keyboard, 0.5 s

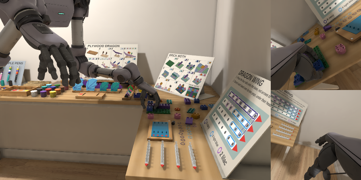R -198 106 551, 0 100 0, 88 0 -48, 96, tips 15 -12 123, 26 105 124, 5 106 125, -16 106 122, -40 102 103. L 75 384 1149, 1 100 -1, -99 1 10, 42, tips 15 -18 124, 23 -75 125, 5 -75 125, -11 -40 64, -27 -38 58. Base. Camera 414, 0 25 97, 100 1 0

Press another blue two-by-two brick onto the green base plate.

L> r29 x1 ring 0 0 1
